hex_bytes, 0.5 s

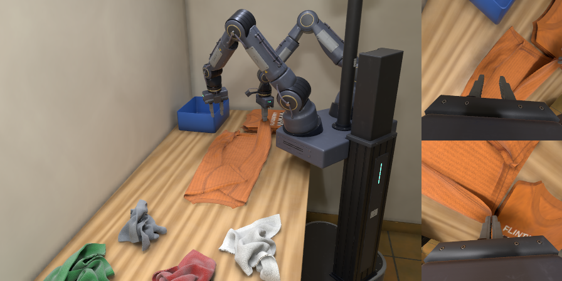R 238 711 1800, 0 100 0, -31 0 95, 3. L -3 627 1682, 5 99 16, 97 -8 23, 34. Base. Camera 809, -2 41 91, 100 5 0

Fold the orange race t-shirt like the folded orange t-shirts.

97391B9CD8BB7F86ABFFF800800800800800800B02800800800
